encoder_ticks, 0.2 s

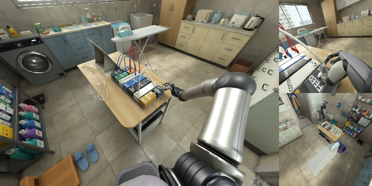R joints 129 47 -8 94 123 -37 -97, 580 -360 858, 64 63 -45, 68 -73 -5, 3, tips 16 27 90, 18 48 92, 6 38 53, -8 36 47. Torso joints 703. Base. Head -18 48. Camera 125 -26 1375, 64 -21 -74, -31 -95 0
3519,2584,1953,3115,3444,1627,946,3,16,27,90,18,48,92,6,38,53,-8,36,47,703,0,0,2048,1843,2593

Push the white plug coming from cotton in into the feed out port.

3524,2577,1947,3117,3450,1637,942,0,18,36,86,17,38,86,6,38,53,-8,35,48,703,0,0,2048,1842,2593
